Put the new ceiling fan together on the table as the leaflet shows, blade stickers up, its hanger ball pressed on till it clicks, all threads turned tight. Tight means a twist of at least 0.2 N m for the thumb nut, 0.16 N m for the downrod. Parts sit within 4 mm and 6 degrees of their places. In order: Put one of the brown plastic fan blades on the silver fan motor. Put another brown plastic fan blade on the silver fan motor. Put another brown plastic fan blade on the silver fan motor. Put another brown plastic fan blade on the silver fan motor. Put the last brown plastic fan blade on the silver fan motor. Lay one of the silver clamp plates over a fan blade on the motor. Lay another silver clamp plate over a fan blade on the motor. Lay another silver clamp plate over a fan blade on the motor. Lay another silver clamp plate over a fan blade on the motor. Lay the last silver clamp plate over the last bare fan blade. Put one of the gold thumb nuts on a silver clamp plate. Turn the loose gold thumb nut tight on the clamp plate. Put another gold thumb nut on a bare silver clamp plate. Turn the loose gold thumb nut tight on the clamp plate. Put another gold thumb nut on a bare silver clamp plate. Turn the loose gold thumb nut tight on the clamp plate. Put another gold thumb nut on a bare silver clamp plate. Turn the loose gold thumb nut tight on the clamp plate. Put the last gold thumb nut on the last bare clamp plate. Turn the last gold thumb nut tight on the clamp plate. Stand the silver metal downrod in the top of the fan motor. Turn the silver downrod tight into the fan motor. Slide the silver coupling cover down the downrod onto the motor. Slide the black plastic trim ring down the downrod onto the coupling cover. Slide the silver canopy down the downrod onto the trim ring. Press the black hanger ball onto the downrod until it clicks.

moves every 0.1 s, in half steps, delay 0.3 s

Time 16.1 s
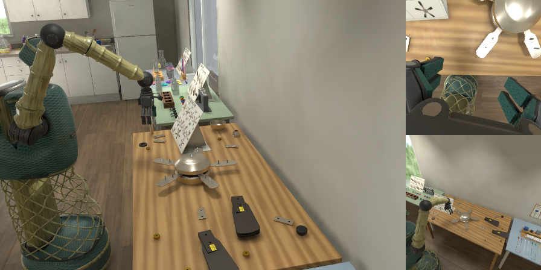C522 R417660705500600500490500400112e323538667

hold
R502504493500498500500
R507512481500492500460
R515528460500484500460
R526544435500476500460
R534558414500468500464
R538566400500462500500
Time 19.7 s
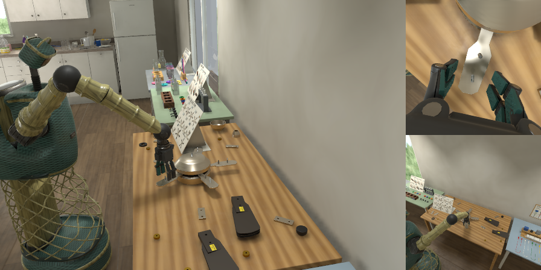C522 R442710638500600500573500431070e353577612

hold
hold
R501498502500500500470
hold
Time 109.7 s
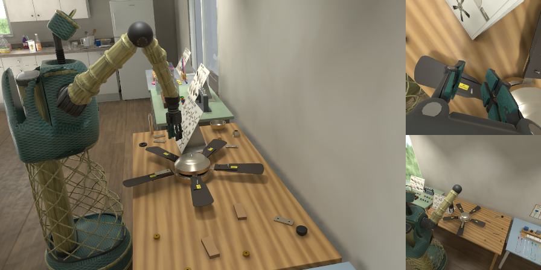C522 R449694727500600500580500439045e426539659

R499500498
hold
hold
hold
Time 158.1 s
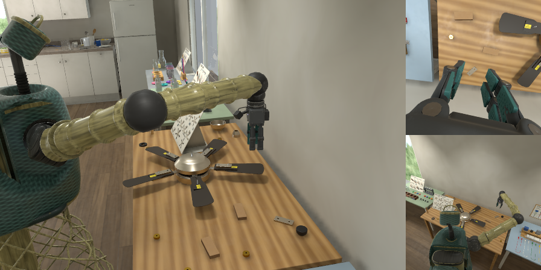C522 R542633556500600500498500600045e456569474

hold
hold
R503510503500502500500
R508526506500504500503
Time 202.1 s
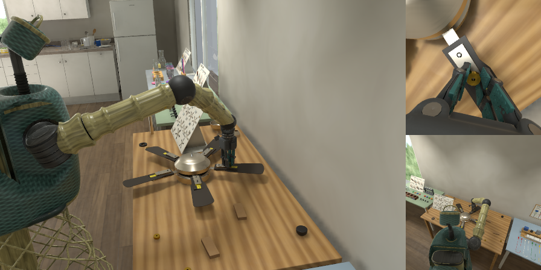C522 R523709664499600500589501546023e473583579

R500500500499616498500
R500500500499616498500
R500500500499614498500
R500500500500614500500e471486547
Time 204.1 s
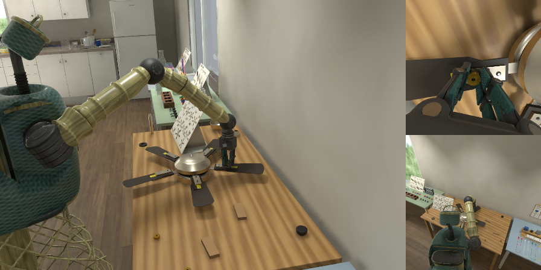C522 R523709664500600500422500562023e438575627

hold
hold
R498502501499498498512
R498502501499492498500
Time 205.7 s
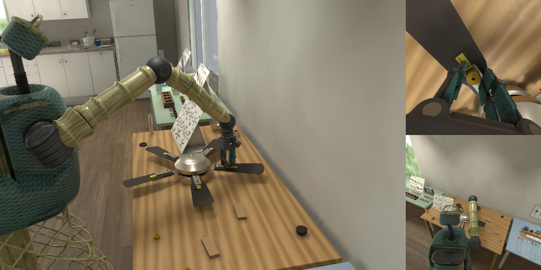C522 R523709664500600499418500443035e449571613

R502500499501390502500
R500500500500390500500
R498500501500390500500
R498500501500390500500e533518452
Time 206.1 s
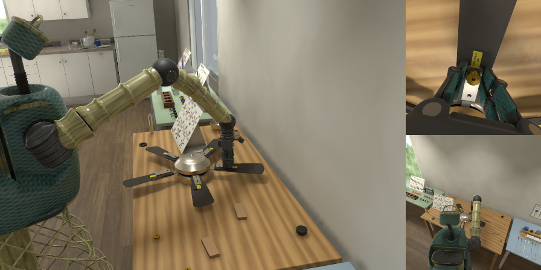C522 R523709664500600500486500401035e457572602

R502500499500392500500
R501500497500390500500
R500500500500390500500
R498500501500392500500
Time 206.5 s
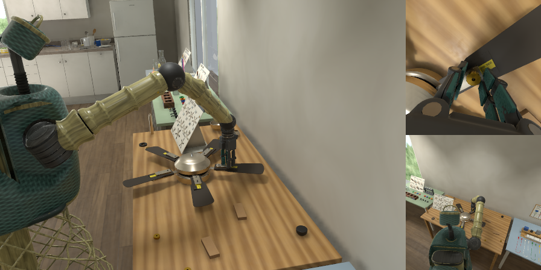C522 R523709664500600500563500423035e464575593

R498500501500392500500e527528460
R500500500500390500500
R502500499500392500500
R500500500500400500479
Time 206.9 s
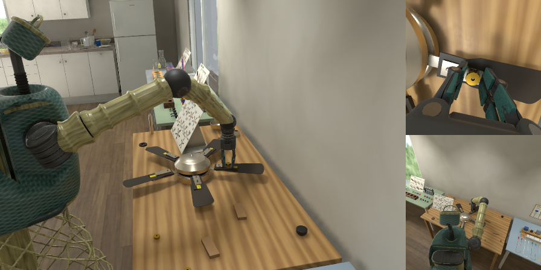C522 R523709664500600500600500494035e469579584

R498500501500436500500
hold
hold
R500500500500508500500
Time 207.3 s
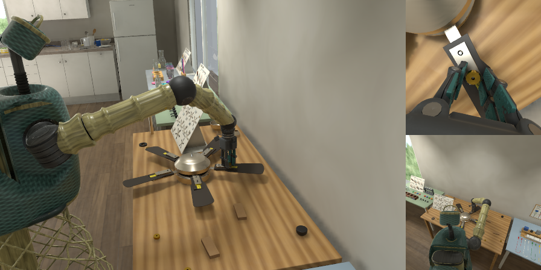C522 R523709664500600500574500568033e474585577

R500500500500546500500e494492508
R500500500500588500500
R500500500500606500500
R500500500500610500500e480476536
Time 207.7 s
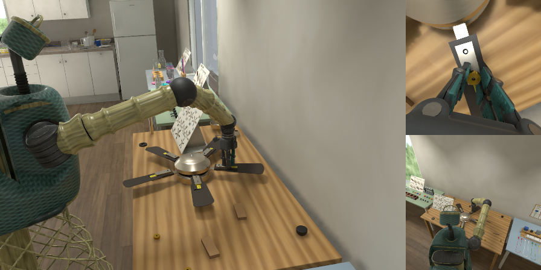C522 R523709664500600500568500574023e474585576

R501500502500610500500
R501500502499610498500
R501500502499612498500e475478539
R501500502500612500500
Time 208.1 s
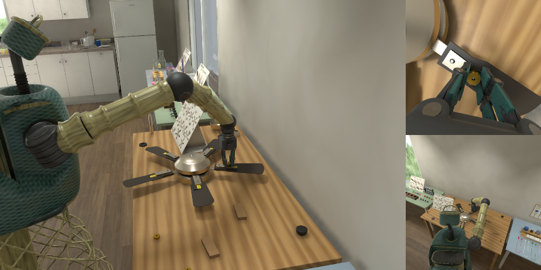C522 R523709664500600500599500511023e471581582

R503502501499610498500
R503502501499610498500
R503502501499612498500
R502502499499610498500
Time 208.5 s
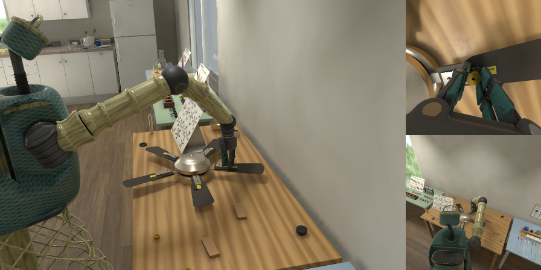C522 R523709664500600500575500434023e466576590

R502502499500610500500
R502502499500610500500e468494546
R502502499499610498500
R502502499499612498500
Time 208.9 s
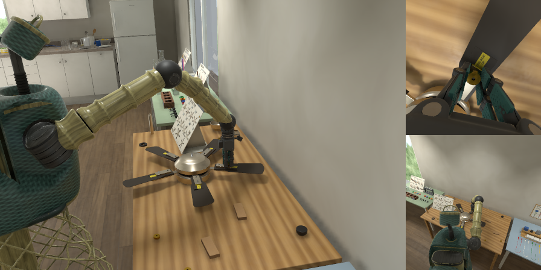C522 R523709664500600500502500400023e458573600

R500502500499612498500
R500502500497606499500e466504544
R500502500499580498500
R499502498499552498500
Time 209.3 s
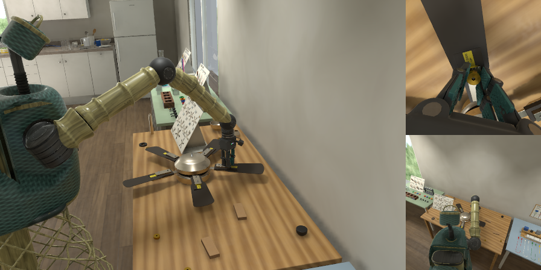C522 R523709664499600500428500430023e451572610

R499502498500540500500
R499502498500538500500
R499502498499538498500
R499502498500538500500
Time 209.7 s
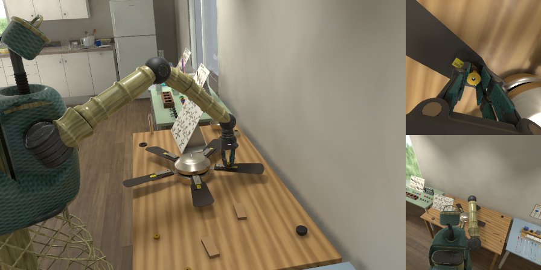C522 R523709664500600500401500484023e446572617

R500500500500500500500
hold
hold
hold
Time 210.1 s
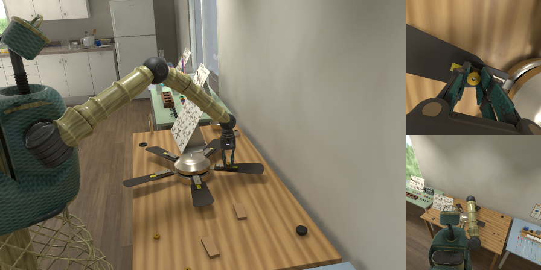C522 R523709664500600500401500511023e443573620

hold
R500500500500502500500
R500500500500524500500
R500500500499550498500
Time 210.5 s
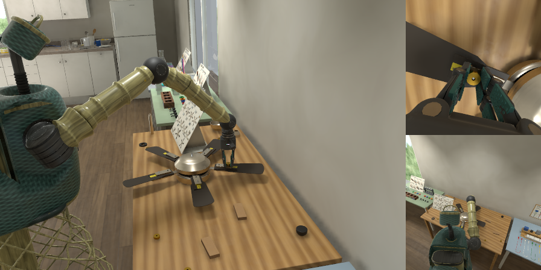C522 R523709664500600500400500505023e444573620

R500500500499558498500
R498500501499552498500
R500500500500542500500
R500500500500534500500
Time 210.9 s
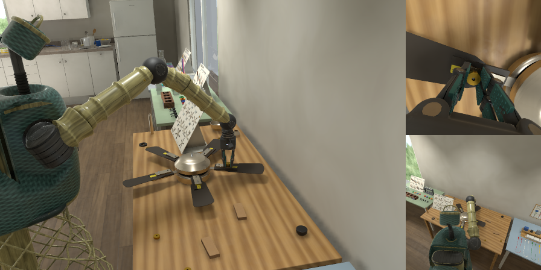C522 R523709664500600500403500522023e442573622

R500500500499528498500
R498500501499522498500
R498500501499516498500
R498500501499512498500
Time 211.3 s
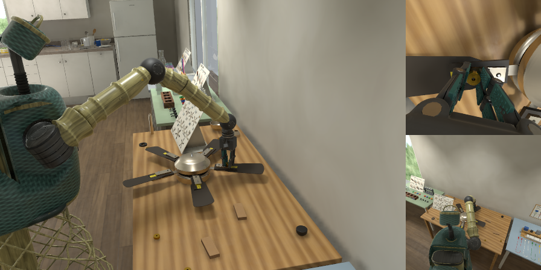C522 R523709664499600500414500551023e439575625

hold
hold
R500500500500502500514
hold
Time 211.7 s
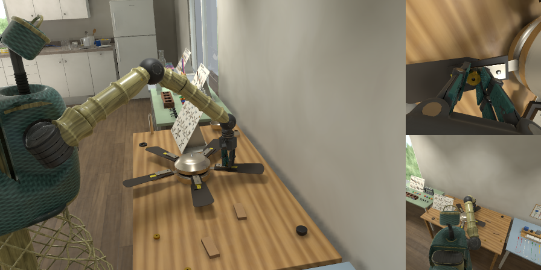C522 R523709664500600500420500560023e438575627

hold
hold
hold
hold
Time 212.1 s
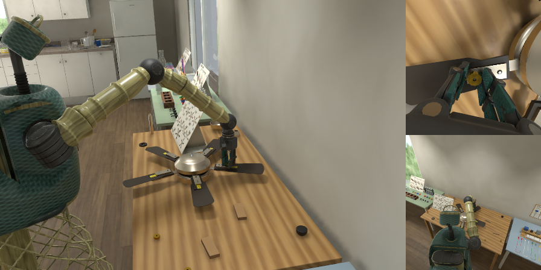C522 R524709663500600500421500561037e439575627

hold
R499486498
R496470495499496498500
R492456473499486498500
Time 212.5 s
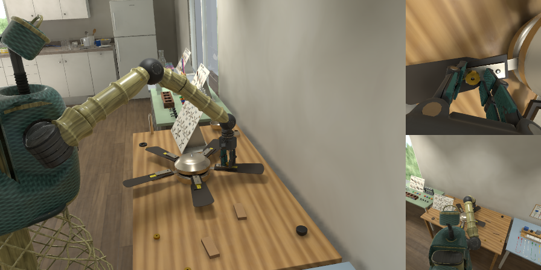C522 R523709664500600500421500561038e438575627

R483454447500472500508
R474470412501452502500
R468490386500438500500e526424416
R464502373500432500500e534428401
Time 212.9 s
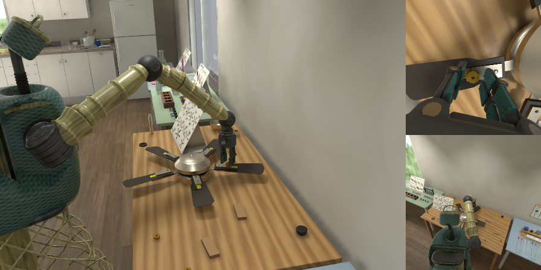C522 R522704662501600500418501557037e436570625

R462506374498432501500e536438396
R460508374498432501500e536448394
R462506374498432501500
R462506372499430503500
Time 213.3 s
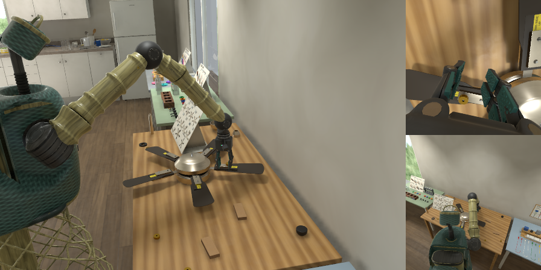C522 R516700639501600500402501519045e441553609

R464506371499430503500
R464508373498432501500
R464508373498432501500
R462506374498432501500
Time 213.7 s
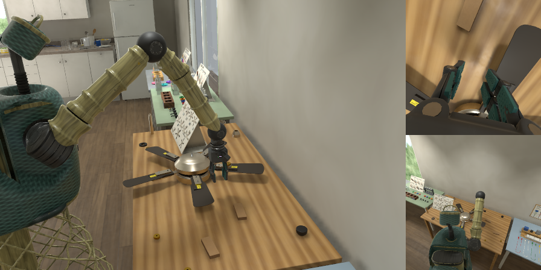C522 R507702612501600501406501467045e448543585

R462506372498432501500e513484381
R462508374498432501500e509488382
R464508373498432501500e503492384
R464512373497432499500e499498389
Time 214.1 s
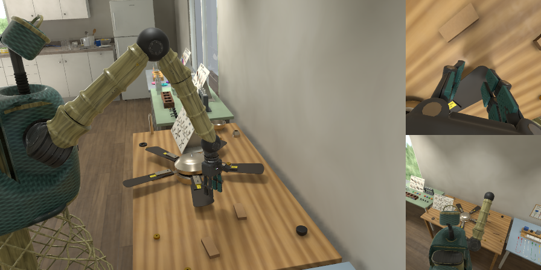C522 R500704584501600501435501424045e453537560

R463518375497432499500
R462522374498432501500
R465522375498434501500
R464522373497434499500
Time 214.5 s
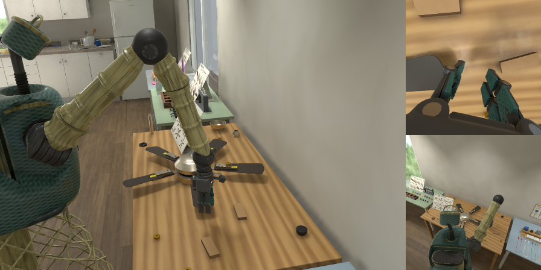C522 R492706557501600501481501402045e454536533

R464522373496434499500
R463520375496434499500e473520387
R465520381497436499500e465522381
R469518396498446501500e465522402
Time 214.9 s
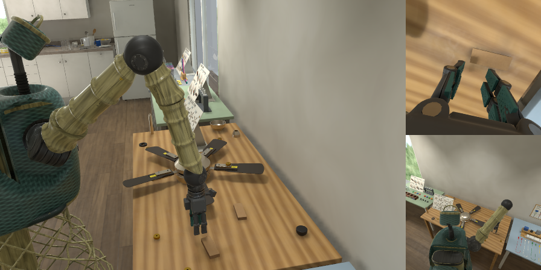C522 R483711529501600502531501405045e451539508

R478514417496458501500e470518426
R486508443496472499500
R492504467497482499500
R495498485
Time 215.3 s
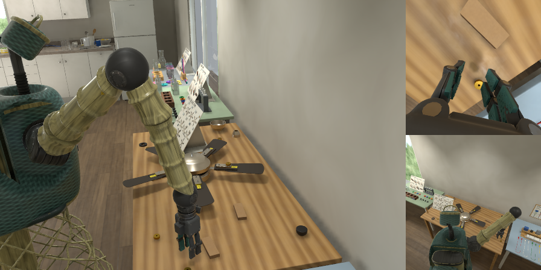C522 R476715505500600502571501430046e444544482

hold
hold
hold
hold
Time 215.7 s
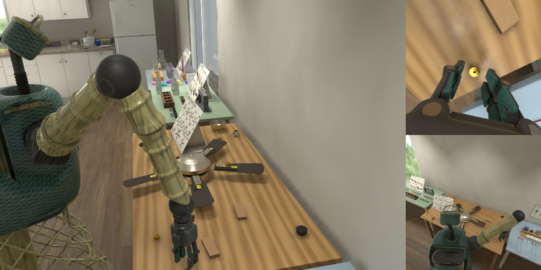C522 R473717496500600501581500442045e440545475

hold
hold
R500498500
hold
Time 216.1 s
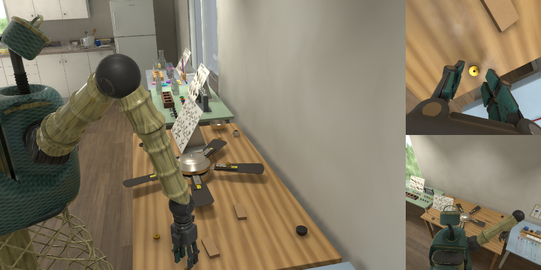C522 R473717496500600501581500441046e440545475

hold
R501498502
hold
R498504501
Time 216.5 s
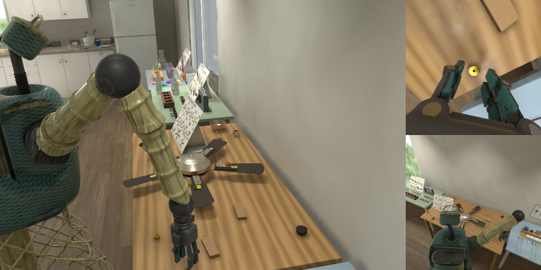C522 R474717496500600500581500441045e440545475

R497516499
R499530498
R501542497500498500500
R499544498e538532520
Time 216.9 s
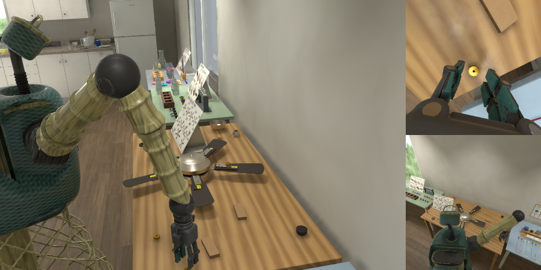C522 R474717496500600500581500441045e441545475

R497536499e531526519
R500520500
hold
hold
